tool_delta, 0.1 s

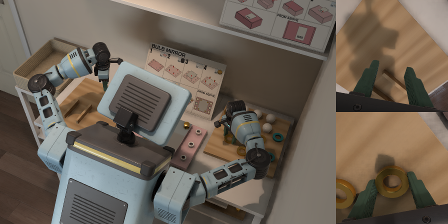R 334 1436 1155, 1 100 0, -55 1 83, 49. L -280 1297 1366, 0 100 1, 8 1 -100, 43. Base. Camera 1470, 2 74 68, 100 -2 0

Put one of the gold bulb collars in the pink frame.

R502500487500500500490 B500500500
